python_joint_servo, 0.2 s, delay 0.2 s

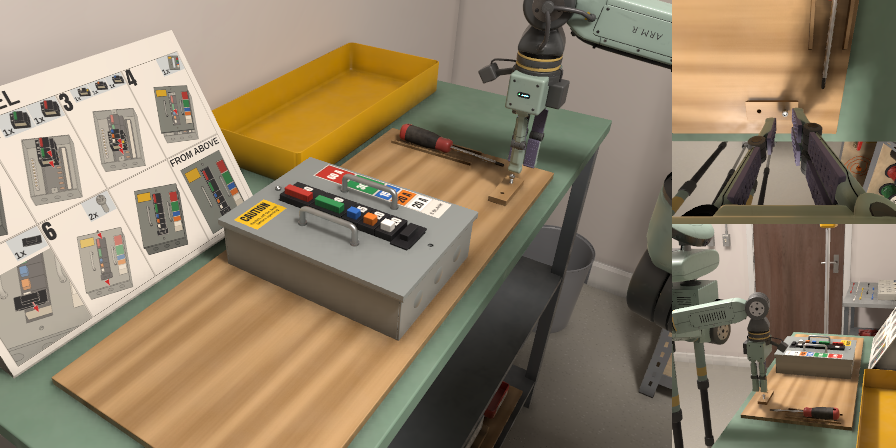R joints 109 104 -71 115 -69 100 14, 496 -310 70, 1 0 -100, -7 -100 0, 20. Torso joints 581. Base. Camera 300 608 548, 42 -71 -56, -86 -50 0
arm.servo_j([1.909, 1.818, -1.243, 2.003, -1.201, 1.747, 0.236])
arm.gripper.move(0.020)
torso.move(0.581)
base.move(0.000, 0.000, 0.000)

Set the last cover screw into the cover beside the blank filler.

arm.servo_j([1.909, 1.815, -1.249, 2.006, -1.208, 1.746, 0.236])
